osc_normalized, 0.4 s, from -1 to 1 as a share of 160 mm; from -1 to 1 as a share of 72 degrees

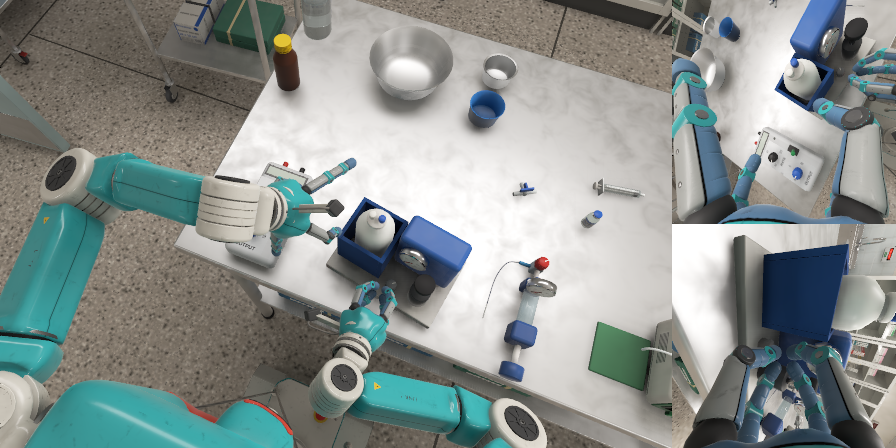R 417 -93 87, 87 -3 -49, 33 -71 63, 13, tips 0 -13 123, 13 0 123, 0 13 123, -14 0 123. L 464 44 253, 50 -27 -82, -46 -89 0, 84, tips 0 49 123, 96 0 109, 0 -49 123, -96 0 109. Camera 201 -106 929, 35 15 -93, 38 -92 -1

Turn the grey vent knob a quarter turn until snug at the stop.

[-0.004, -0.063, -0.195, 0.002, -0.073, -0.104, 0.78, 0.000, 0.000, 0.000, 0.000, 0.000, 0.000, 0.000, 0.000, 0.000, 0.000, 0.000, 0.000, 0.000, 0.000, 0.000, 0.000, 0.000, 0.000, -0.35, 0.000, 0.000, 0.000, 0.000, 0.000, 0.000, 0.000, 0.000, 0.000, 0.000, 0.000, 0.000]
